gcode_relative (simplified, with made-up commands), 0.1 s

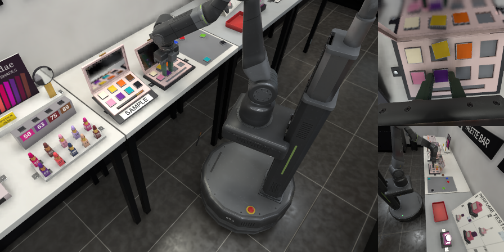R 485 53 888, 0 0 -100, -24 -97 0, 30. Camera -49 921 1708, 28 -58 -77, -89 -45 1

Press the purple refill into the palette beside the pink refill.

G91 G1 X0.0 Y-0.1 Z0.0 A0.0 B0.0 C0.0 S29.0
